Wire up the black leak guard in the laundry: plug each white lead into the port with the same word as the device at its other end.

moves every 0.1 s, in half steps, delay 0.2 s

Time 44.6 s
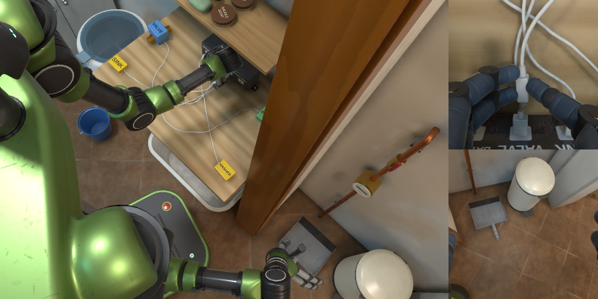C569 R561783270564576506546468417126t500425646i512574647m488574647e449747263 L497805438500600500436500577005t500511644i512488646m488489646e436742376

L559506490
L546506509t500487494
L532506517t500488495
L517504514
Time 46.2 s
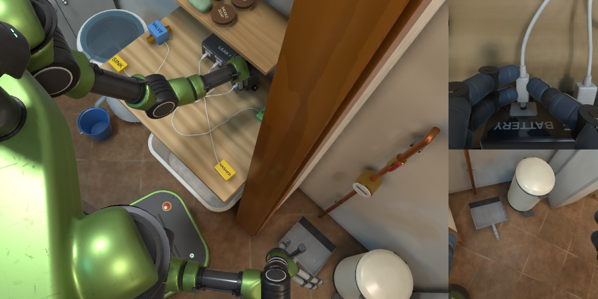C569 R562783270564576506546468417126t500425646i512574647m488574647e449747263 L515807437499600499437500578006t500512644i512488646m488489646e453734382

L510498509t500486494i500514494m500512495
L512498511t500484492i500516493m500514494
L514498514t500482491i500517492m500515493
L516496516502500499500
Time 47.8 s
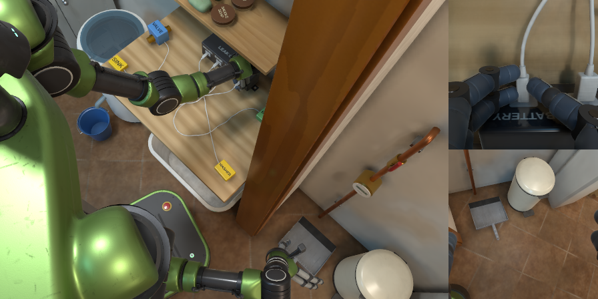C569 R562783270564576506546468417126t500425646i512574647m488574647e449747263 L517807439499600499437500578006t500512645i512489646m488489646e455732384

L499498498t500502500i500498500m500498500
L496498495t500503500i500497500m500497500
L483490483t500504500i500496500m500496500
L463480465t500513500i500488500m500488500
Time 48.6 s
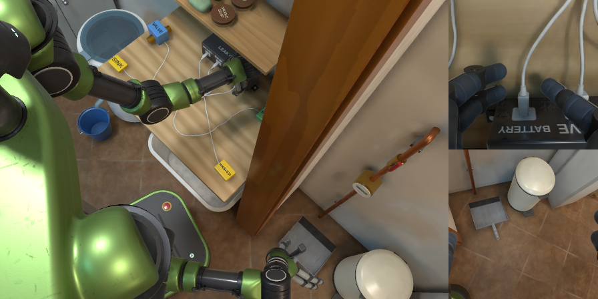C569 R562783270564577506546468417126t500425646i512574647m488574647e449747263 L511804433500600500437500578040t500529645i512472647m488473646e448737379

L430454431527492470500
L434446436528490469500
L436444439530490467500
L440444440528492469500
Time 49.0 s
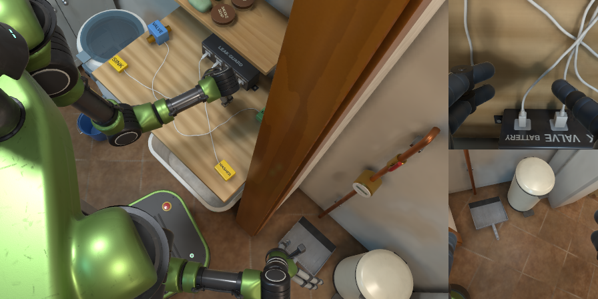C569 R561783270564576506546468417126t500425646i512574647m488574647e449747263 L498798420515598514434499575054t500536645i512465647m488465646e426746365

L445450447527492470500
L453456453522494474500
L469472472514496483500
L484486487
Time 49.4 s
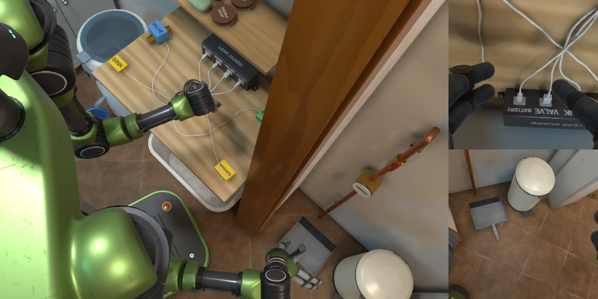C569 R561783270564576506546468417126t500425646i512574647m488574647e449747263 L488788410531590531430499571054t500536645i512465647m488465646e404748355

hold
hold
hold
hold
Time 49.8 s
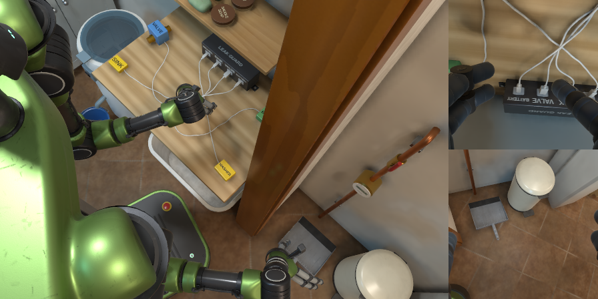C569 R561783270564576506546468417126t500425646i512574647m488574647e449747263 L485785408535587536429500571054t500536645i512465647m488465646e395747353

hold
hold
hold
hold
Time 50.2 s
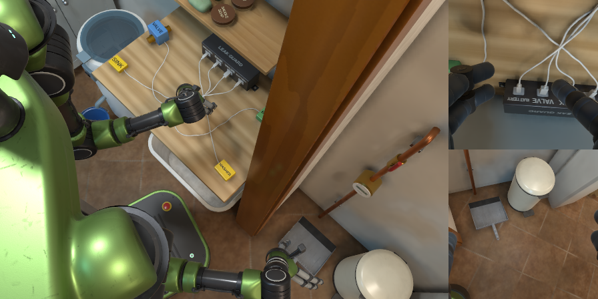C569 R561783270564576506546468417126t500425646i512574647m488574647e449747263 L486785408535587536429500571054t500536645i512465647m488465646e396747353

hold
hold
hold
hold
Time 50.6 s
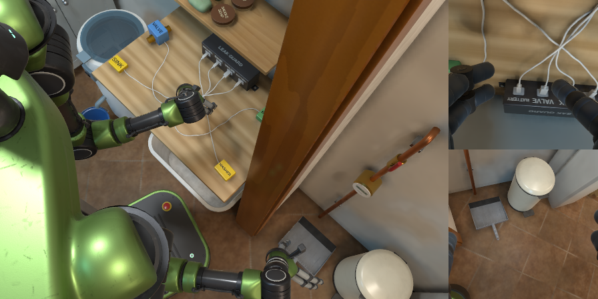C569 R561783270564576506546468417126t500425646i512574647m488574647e449747263 L486785408535587535429500571054t500536645i512465647m488465646e396747353

done
